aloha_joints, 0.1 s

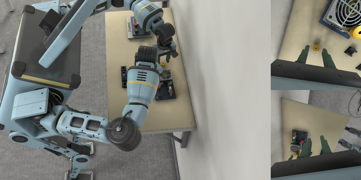R joints 132 31 -83 104 -76 100 139, 467 -113 182, 1 0 -100, -89 -45 -1, 29. L joints 125 29 -104 85 -84 80 -20, 573 159 25, 0 1 -100, -96 -27 0, 41. Torso joints 385. Base. Camera 386 -881 1272, 2 57 -82, 100 -8 -3
[2.181, 0.503, -1.810, 1.477, -1.459, 1.402, -0.342, 0.37, 2.298, 0.533, -1.447, 1.811, -1.327, 1.753, 2.419, 0.26, 0.385, 0.000, 0.000, 0.000]

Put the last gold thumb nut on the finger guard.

[2.165, 0.492, -1.813, 1.470, -1.471, 1.387, -0.338, 0.37, 2.297, 0.533, -1.447, 1.811, -1.327, 1.753, 2.419, 0.26, 0.385, 0.000, 0.000, 0.000]
